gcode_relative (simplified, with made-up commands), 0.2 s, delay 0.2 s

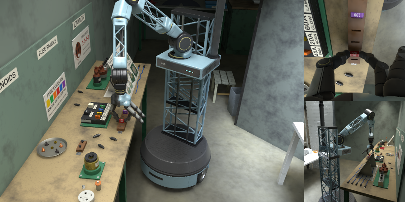R 670 -18 51, 0 0 -100, -48 88 0, 24, tips 0 -24 176, 30 124 158, 0 23 178, -30 124 158. Camera 1707 895 1003, -71 -48 -52, -57 82 2

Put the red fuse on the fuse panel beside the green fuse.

G91 G1 X-6.2 Y-19.5 Z25.0 A0.0 B0.0 C0.0 S7.2
M100 (index) 0.0 -5.9 4.4
M100 (middle) 0.0 -1.5 -0.6
M100 (ring) 0.0 -5.6 3.9
